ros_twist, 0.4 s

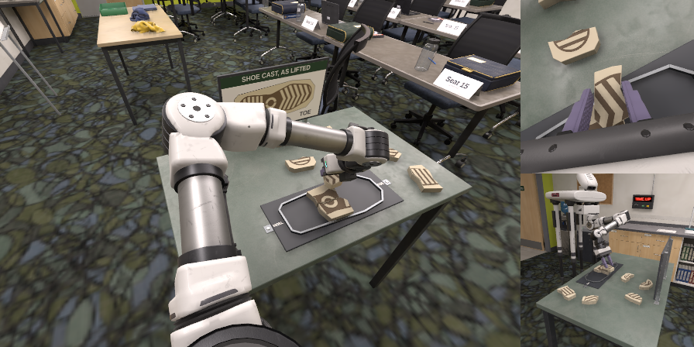R 737 -307 78, 56 0 -83, -2 -100 -1, 41. Base. Head -9 44. Camera 251 -13 578, 71 -11 -69, -16 -99 0

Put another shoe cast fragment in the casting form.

twist: {linear: {x: -0.044, y: -0.070, z: -0.025}, angular: {x: 0.01, y: -0.01, z: 0.50}}
gripper: {position: 0.026}
cmd_vel: {linear: {x: 0.000, y: 0.000}, angular: {z: 0.000}}
head: {pan: 0.00, tilt: 0.00}
